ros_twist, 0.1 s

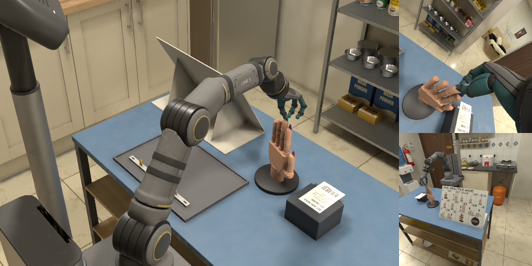R 637 103 255, 1 -1 -100, 97 -24 1, 9, tips 18 36 103, 17 47 103, 4 68 106. Base. Camera -349 -677 1111, 52 61 -59, 76 -65 0

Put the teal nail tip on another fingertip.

twist: {linear: {x: 0.000, y: 0.000, z: 0.000}, angular: {x: 0.00, y: 0.00, z: 0.00}}
gripper: {position: 0.012}
thumb: {thumb_x: 0.020, thumb_y: 0.000, thumb_z: 0.000}
index: {index_x: 0.000, index_y: 0.000, index_z: 0.000}
middle: {middle_x: 0.000, middle_y: 0.000, middle_z: 0.000}
cmd_vel: {linear: {x: 0.000, y: 0.000}, angular: {z: 0.00}}
